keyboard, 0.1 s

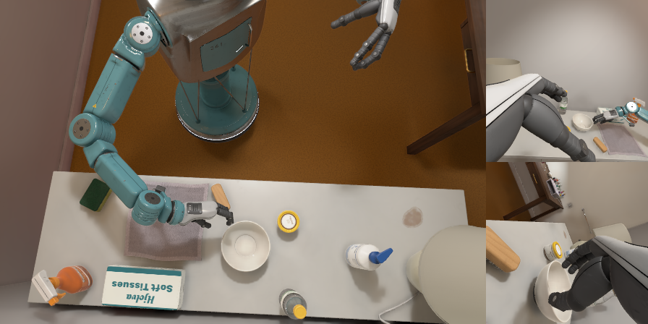R -75 974 71, 36 87 -33, 92 -29 25, 48, tips 15 15 124, 21 79 126, 4 78 125. L 227 633 436, -75 59 -31, -26 18 95, 96, tips 15 12 123, 21 -106 124, 4 -106 125. Camera 1893, 0 97 25, 100 0 0

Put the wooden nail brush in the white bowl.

R> w18 k1 q2 j3
